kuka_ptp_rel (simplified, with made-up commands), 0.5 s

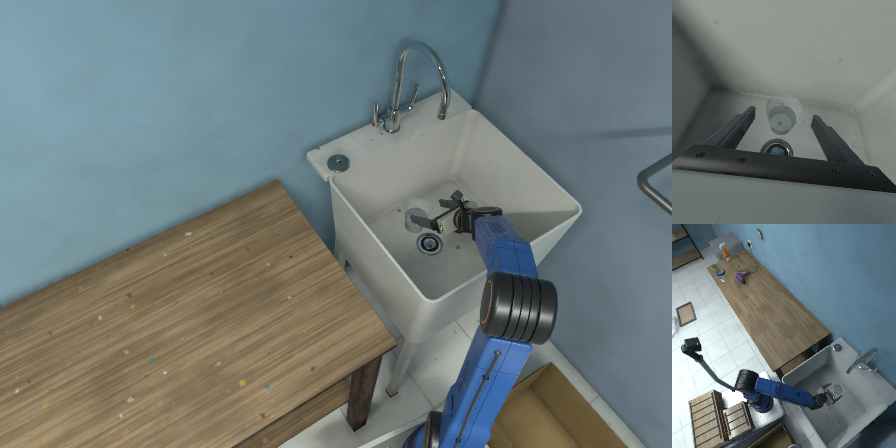R joints 36 7 124 76 33 -106, 887 -344 140, 75 11 -66, 15 -99 0, 105. Camera 117 361 1511, 51 -25 -82, -42 -91 2

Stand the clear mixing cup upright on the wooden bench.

PTP_REL {A1 -2.88, A2 4.95, A3 -0.66, A4 8.45, A5 -3.14, A6 -7.61}
GRIP(103.4)
